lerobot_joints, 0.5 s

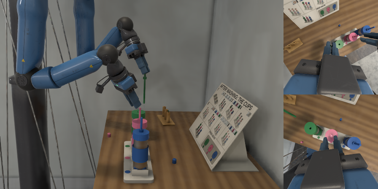R joints -1 -16 131 20 -90 -36, 406 -136 254, 39 34 -85, 66 -75 0, 21. L joints -26 -6 141 -1 -104 1, 411 60 346, 48 -21 -85, -41 -91 0, 7. Torso joints 817. Base. Camera 607 -1188 586, -16 95 -27, 98 17 3
{"right_j1.pos": -0.9, "right_j2.pos": -16.0, "right_j3.pos": 131.3, "right_j4.pos": 19.5, "right_j5.pos": -90.4, "right_j6.pos": -36.0, "right_grip.pos": 22, "left_j1.pos": -25.9, "left_j2.pos": -6.0, "left_j3.pos": 141.2, "left_j4.pos": -1.2, "left_j5.pos": -103.6, "left_j6.pos": 1.1, "left_grip.pos": 7, "t1.pos": 817.4, "forward.pos": 0.0, "left.pos": 0.0, "turn_left.pos": 0.0}

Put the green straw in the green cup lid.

{"right_j1.pos": -1.0, "right_j2.pos": -16.0, "right_j3.pos": 131.4, "right_j4.pos": 19.5, "right_j5.pos": -90.4, "right_j6.pos": -35.9, "right_grip.pos": 22, "left_j1.pos": -39.8, "left_j2.pos": -1.9, "left_j3.pos": 136.5, "left_j4.pos": -7.9, "left_j5.pos": -103.7, "left_j6.pos": 10.7, "left_grip.pos": 0, "t1.pos": 817.5, "forward.pos": -0.1, "left.pos": -0.1, "turn_left.pos": 0.0}
